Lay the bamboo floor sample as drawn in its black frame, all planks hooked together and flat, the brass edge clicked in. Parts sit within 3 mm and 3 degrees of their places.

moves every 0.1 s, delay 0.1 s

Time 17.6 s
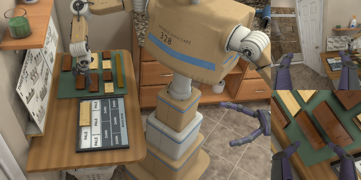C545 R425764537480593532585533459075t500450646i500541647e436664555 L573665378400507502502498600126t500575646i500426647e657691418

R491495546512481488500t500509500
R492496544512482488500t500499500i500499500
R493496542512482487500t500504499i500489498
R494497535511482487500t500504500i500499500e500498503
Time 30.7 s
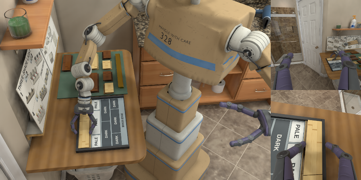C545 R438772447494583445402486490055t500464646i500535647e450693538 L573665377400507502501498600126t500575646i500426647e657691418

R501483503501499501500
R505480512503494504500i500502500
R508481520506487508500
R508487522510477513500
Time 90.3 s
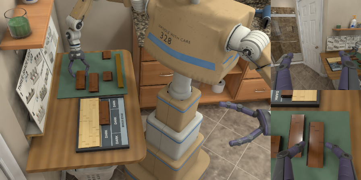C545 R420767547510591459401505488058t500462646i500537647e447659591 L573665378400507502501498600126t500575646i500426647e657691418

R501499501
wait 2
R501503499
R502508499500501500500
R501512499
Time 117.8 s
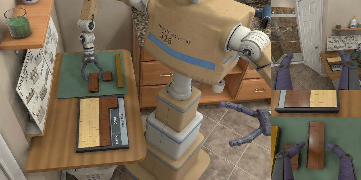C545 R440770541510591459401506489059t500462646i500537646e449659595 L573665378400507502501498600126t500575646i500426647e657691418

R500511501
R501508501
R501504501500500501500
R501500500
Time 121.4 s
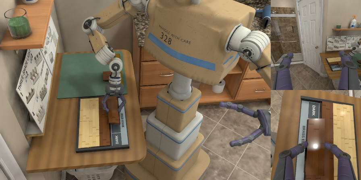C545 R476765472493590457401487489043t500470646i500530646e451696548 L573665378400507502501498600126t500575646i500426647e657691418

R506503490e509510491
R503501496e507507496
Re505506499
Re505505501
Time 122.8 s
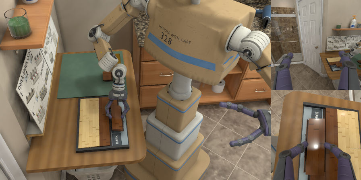C545 R479767468492590456402486489043t500470646i500530646e454700547 L573665377400507502501498600126t500575646i500426647e657691418

hold
R498503503
R495508504501500501500e504505506
R494509505e506507508
R495508505e504505509
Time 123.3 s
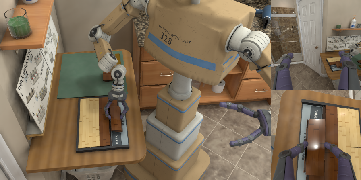C545 R477770469492590457402486489043t500470646i500530646e456702549 L573665377400507502501498600126t500575646i500426647e657691418

R496506506
R498503506
R500502505
R500501504
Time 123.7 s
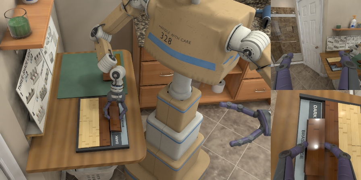C545 R476772470492590457402485489043t500470646i500530646e456702552 L573665377400507502501498600126t500575646i500426647e657691418

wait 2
Rt500519494i500473491
Rt500506499i500490498
Rt500499500i500501500
Rt500497500i500503500
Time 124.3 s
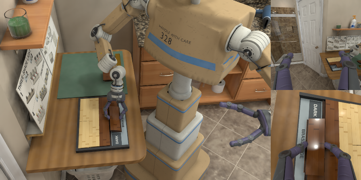C545 R476772471492590457402485489046t500468646i500531646e456702552 L573665377400507502501498600126t500575646i500426647e657691418

Rt500496500i500504500
R500499501
hold
Rt500499500
hold
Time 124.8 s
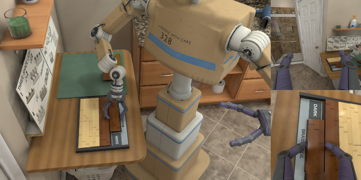C545 R476772471492590457402485489053t500464646i500535646e456702552 L573665377400507502501498600126t500575646i500426647e657691418

hold
R499498501
R496498501
R492499501
R493500501
hold
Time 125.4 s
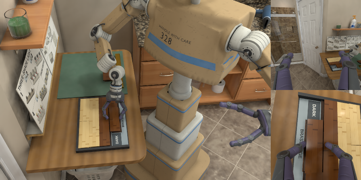C545 R474772470492590457402486489054t500464646i500535646e456701553 L573665377400507502501498600126t500575646i500426647e657691418

R499499501
R499499501
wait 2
R500491501t500499500i500503500
R501483504
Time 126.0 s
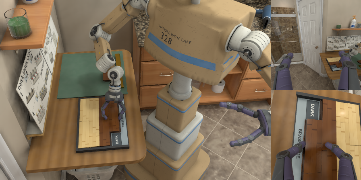C545 R473772470492590457402486489055t500463646i500535646e455701552 L573665377400507502501498600126t500575646i500426647e657691418

R499480518500500499500
R495481534500500497500
R491487546500500495500
R489494553501500494500
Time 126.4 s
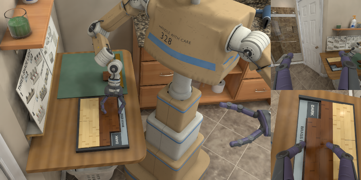C545 R472764479494590457401488489058t500462646i500537646e451695563 L573665377400507502502498600126t500575646i500426647e657691418

R486497553501500493500
R484498553500500492500
R485498552500500492500
R486497552500500493500
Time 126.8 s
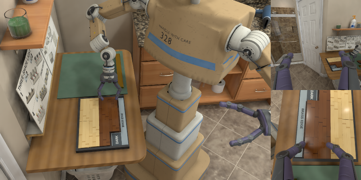C545 R466763502503591458401498489059t500462646i500537646e450680585 L573665378400507502502498600126t500575646i500426647e657691418

R490497552500499495500
R493497554500499497500
R496498554500500498500
R498500555500500498500
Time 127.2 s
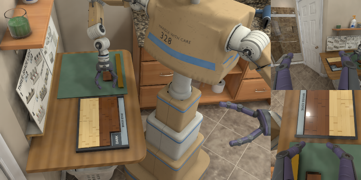C545 R462763524509591459401505488059t500462646i500537646e451660596 L573665378400507502502498600126t500575646i500426647e657691418

R498502553499500499500
R497505551
R496508546500500501500
R496510539500500501500
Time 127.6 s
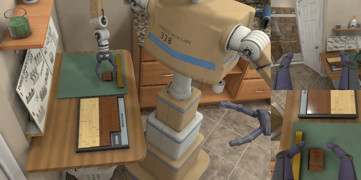C545 R461764545510590459401506488059t500462646i500537646e451649598 L573665378400507502502498600126t500575646i500426647e657691418

R497508527
R498504515
R500502508
hold
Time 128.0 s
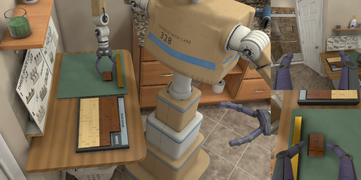C545 R459767555510590458401505488059t500462646i500537646e451649598 L573665378400507502502498600126t500575646i500426647e657691418

R501500502
hold
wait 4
R502499500
hold
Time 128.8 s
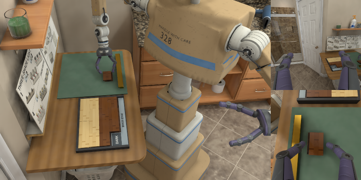C545 R459768555510590458401505488059t500462646i500537646e451650598 L573665378400507502501498600126t500575646i500426647e657691418

hold
hold
R501503500
R501508500
R500512500
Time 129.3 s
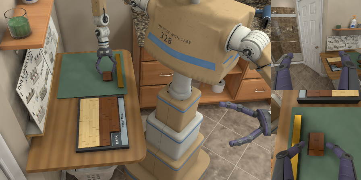C545 R460770555510590458401505488059t500462646i500537646e452652599 L573665378400507502501498600126t500575646i500426647e657691418

R500513500
R501511500
R501508501
hold
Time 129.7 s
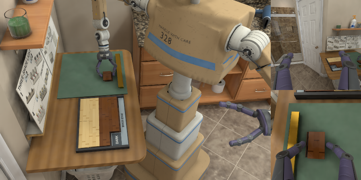C545 R460775555510590458401505488059t500462646i500537646e452657599 L573665378400507502501498600126t500575646i500426647e657691418

hold
hold
Rt500512500i500488500
R500499500
Rt500511500i500488500
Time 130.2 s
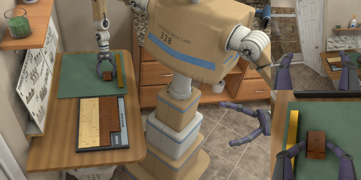C545 R460775555510590459401505488048t500468646i500533647e452657599 L573665378400507502501498600126t500575646i500426647e657691418

Rt500506498i500489497
Rt500515495i500476492
Rt500523491i500465486
Ri500467488
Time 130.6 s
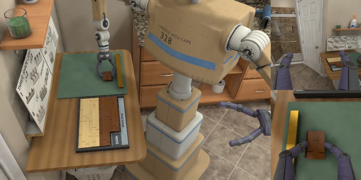C545 R459775555510590459401505488044t500470646i500530646e452657599 L573665378400507502501498600126t500575646i500426647e657691418

Rt500526491i500465486
hold
Rt500525492
hold
R501494501
R501486501
R502478497
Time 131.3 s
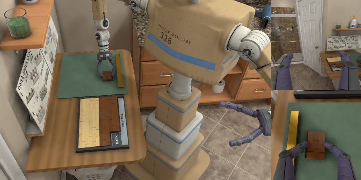C545 R459773555509591459401505488043t500470646i500530646e452654599 L573665378400507502501498600126t500575646i500426647e657691418

R503473489
R505476477499500501500
R506485464
R507494454498500501500
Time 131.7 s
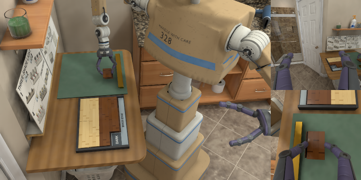C545 R461764545508590458401504489043t500470646i500530646e451649598 L573665378400507502501498600126t500575646i500426647e657691418

R506497449
R505498446498500500500
R504498447498500499500
R505499446e496542481
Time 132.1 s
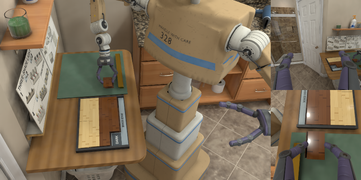C545 R463764523508589455401504489043t500470646i500530646e451663596 L573665378400507502501498600126t500575646i500426647e657691418

R507499446499501501500e496544474
R510498445498501503500
R514498447498500504500
R516498448498500505500
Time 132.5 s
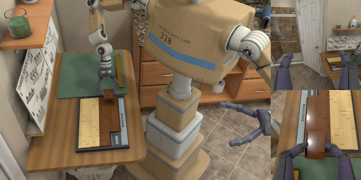C545 R467763500505588453401500489043t500470646i500530646e450681584 L573665378400507502501498600126t500575646i500426647e657691418

R518499447498500506500
R517499448498500506500
R515498448498500505500
R514498448498501504500
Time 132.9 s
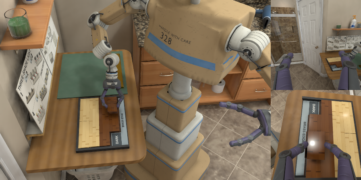C545 R474763477499587451401492489043t500470646i500530646e453697564 L573665377400507502501498600126t500575646i500426647e657691418

R513499448498501504500
R512500449498500503500e512513450
R511500447498500503500e517512452
R509503451498500502500e521512458
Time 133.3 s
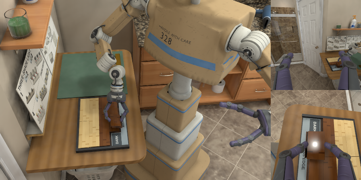C545 R479764454494586449401488490043t500470646i500530646e459704543 L573665377400507502501498600126t500575646i500426647e657691418

R509506457
R506507467
R504504480
R501502491
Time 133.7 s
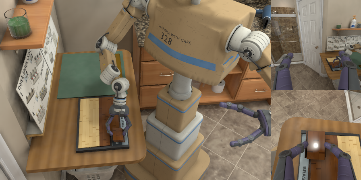C545 R482767439494585448401487490043t500470646i500530646e465706530 L573665377400507502501497600126t500575646i500426647e657691418

R500501497
R500500500
hold
hold
hold
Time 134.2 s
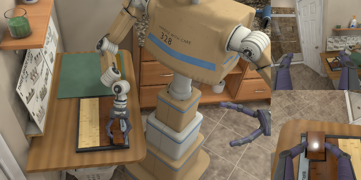C545 R482767438494585448401487490043t500470646i500530646e466706529 L573665377400507502501498600126t500575646i500426647e657691418

hold
hold
R499499502
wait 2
R500498502
hold
R499499502
R497502503
R496505504
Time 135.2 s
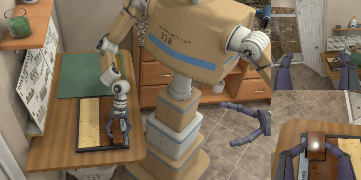C545 R482767438494585448401487490043t500470646i500530646e465706530 L573665377400507502501498600126t500575646i500426647e657691418

R495506504499500501500
R496505504
R497503507
R498500509
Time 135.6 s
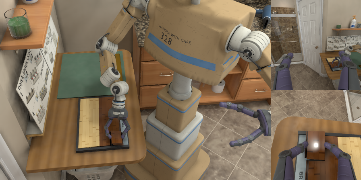C545 R480770439493585447401486490043t500470646i500530646e465706532 L573665377400507502501498600126t500575646i500426647e657691418

R499500508502500500500
R499501504504500500500
R500502501506500500500
R500503500506500501500
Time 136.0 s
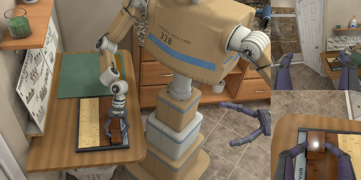C545 R479771441493587450401486490043t500470646i500530646e465706531 L573665377400507502501498600126t500575646i500426647e657691418

R500502500504500501500
R500501501503500500500
hold
hold
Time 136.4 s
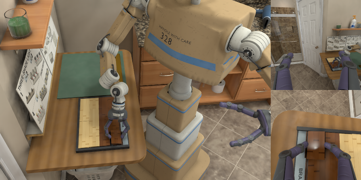C545 R479772441493589456402486489043t500470646i500530646e467706527 L573665377400507502501498600126t500575646i500426647e657692418

hold
Rt500513497i500481495
Rt500501500i500499500
Rt500498500i500502500
Rt500496500i500504500
hold
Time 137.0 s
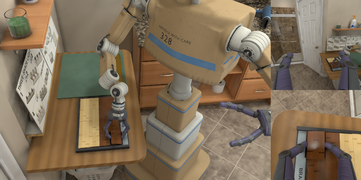C545 R479772441493589456402486489049t500467646i500533646e467706527 L573665377400507502501498600126t500575646i500426647e657692418

hold
Rt500498500
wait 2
R500498501i500501500
R498498501
R493498500
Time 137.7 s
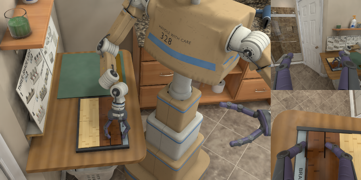C545 R479772441493589456402486489054t500464646i500535646e467706527 L573665377400507502501498600126t500575646i500426647e657691418

R492499500
R494499501
hold
hold
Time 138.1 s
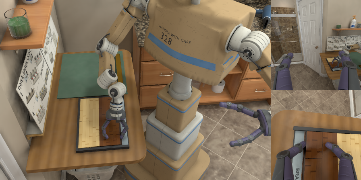C545 R477772441493589456402487489055t500463646i500535646e466705527 L573665377400507502501498600126t500575646i500426647e657691418

hold
R500495501
R500490501e497496497
R501484501
R502481502
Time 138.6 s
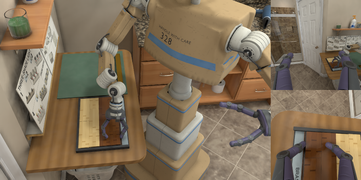C545 R477770441493589456402486489055t500464646i500535646e465704527 L573665377400507502501498600126t500575646i500426647e657691418

R502484502e505503498
R501490501e507505498
R501495501
hold
